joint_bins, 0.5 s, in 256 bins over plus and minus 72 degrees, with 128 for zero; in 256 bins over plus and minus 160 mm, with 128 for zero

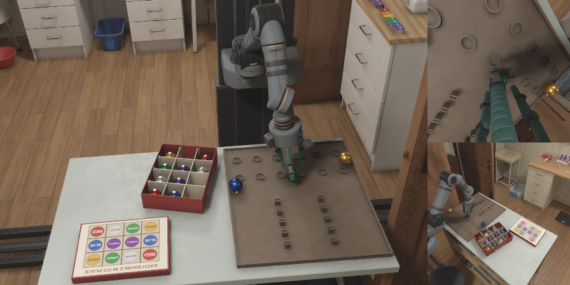R joints 7 -15 37 113 9 39 82, 542 83 67, -6 18 -98, -98 17 9, 58. Torso joints 774. Base. Camera 1796 -216 1164, -79 3 -61, 7 100 -4

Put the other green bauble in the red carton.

128 128 128 127 127 129 129 15 128 128 128 128
